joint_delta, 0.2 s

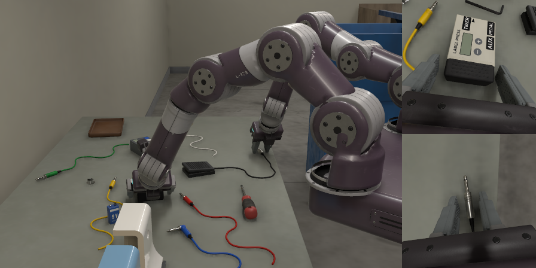R joints 11 76 -23 105 -124 19 -32, 589 -352 19, 45 -36 -82, -62 -79 1, 34. L joints 8 45 55 51 106 36 37, 620 140 27, 61 -48 -63, -62 -79 0, 94. Torso joints 716. Base. Camera -257 948 577, 62 -72 -31, -76 -65 -1

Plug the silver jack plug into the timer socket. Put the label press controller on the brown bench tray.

R499500501499504500496466 L499500499500499499501460
